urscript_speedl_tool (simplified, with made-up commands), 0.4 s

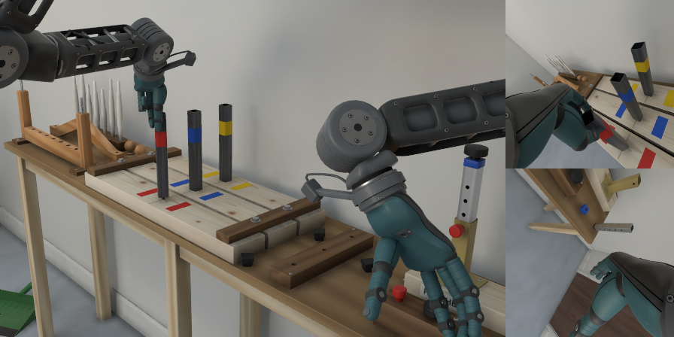R 183 367 551, -10 63 -77, 88 41 22, 96, tips 15 -12 123, 21 106 124, 4 106 125, -13 107 122. L -213 341 1283, 0 100 -1, 24 -1 -97, 9, tips 17 -34 123, 24 -68 126, 6 -50 120, -10 -41 59. Base. Camera 565, 0 33 94, 100 -1 0

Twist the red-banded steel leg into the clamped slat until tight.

right: speedl(in_tool([0.000, 0.000, 0.000, 0.00, 0.00, 0.00]), a=5)
right: rq_move(0)
right: set_thumb([0.000, 0.000, 0.000])
right: set_index([0.000, 0.000, 0.000])
right: set_middle([0.000, 0.000, 0.000])
right: set_ring([0.000, 0.000, 0.000])
left: speedl(in_tool([0.003, -0.009, 0.001, -0.01, -0.01, 1.78]), a=5)
left: rq_move(255)
left: set_thumb([-0.001, 0.000, -0.004])
left: set_index([0.000, 0.000, 0.000])
left: set_middle([0.000, 0.000, 0.000])
left: set_ring([0.000, -0.002, -0.004])
set_base([0.000, 0.000, 0.000])
